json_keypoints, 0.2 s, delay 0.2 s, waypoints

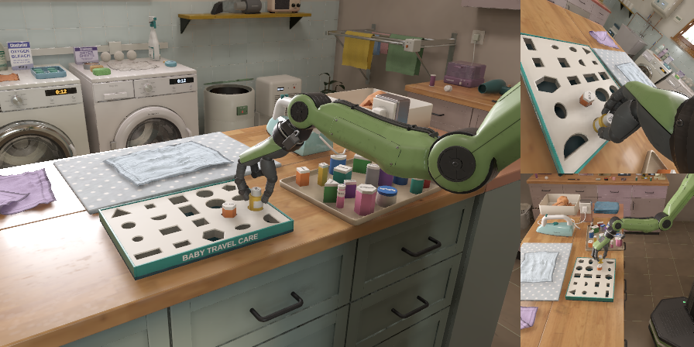R 652 -49 54, 1 -2 -100, 95 30 0, 23, tips 15 28 124, 23 66 125, 6 66 125, -10 42 56. Base. Camera 46 561 467, 64 -66 -39, -71 -70 2
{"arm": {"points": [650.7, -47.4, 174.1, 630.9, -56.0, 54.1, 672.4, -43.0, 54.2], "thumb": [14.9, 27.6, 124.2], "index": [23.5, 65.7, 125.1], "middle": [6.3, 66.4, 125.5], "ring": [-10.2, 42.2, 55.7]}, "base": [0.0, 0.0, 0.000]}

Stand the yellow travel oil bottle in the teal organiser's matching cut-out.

{"arm": {"points": [651.6, -48.8, 174.6, 631.3, -55.7, 54.7, 671.9, -43.3, 54.6], "thumb": [14.9, 26.4, 124.2], "index": [23.6, 66.7, 125.1], "middle": [6.3, 67.4, 125.4], "ring": [-10.2, 42.3, 55.6]}}
